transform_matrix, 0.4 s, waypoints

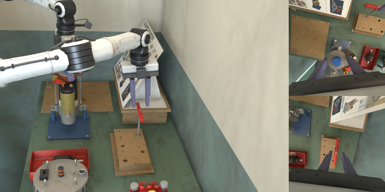R 630 -253 178, 7 -4 -100, 90 -42 8, 39. L 450 1 231, 0 0 -100, -9 -100 0, 75. Base. Camera -68 -1226 846, 52 71 -47, 82 -56 7
right matrix: 0.425 0.902 0.073 0.630 0.905 -0.423 -0.036 -0.253 -0.002 0.082 -0.997 0.178; gripper: 0.039
left matrix: 0.996 -0.089 -0.003 0.450 -0.089 -0.996 0.001 0.001 -0.003 -0.001 -1.000 0.231; gripper: 0.075
base: 0.000 0.000 0.000

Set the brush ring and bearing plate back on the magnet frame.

left matrix: 0.996 -0.090 -0.004 0.449 -0.090 -0.996 0.000 0.000 -0.004 0.000 -1.000 0.223; gripper: 0.065
